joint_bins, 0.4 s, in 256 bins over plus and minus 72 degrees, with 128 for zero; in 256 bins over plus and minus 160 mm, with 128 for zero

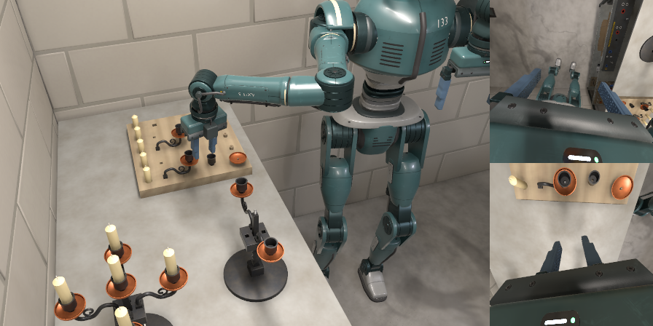R joints 91 7 92 103 86 82 44, 255 -590 1052, -9 -7 -99, -46 89 -2, 39. L joints 117 13 -89 85 -64 99 -105, 417 -4 1257, 0 0 -100, 0 -100 0, 110. Torso joints 493. Base. Camera 1214 -563 1780, -77 7 -63, 10 99 -2

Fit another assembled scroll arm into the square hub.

120 148 135 125 133 122 153 90 128 128 128 128 128 128 128 255 128 128 128 128
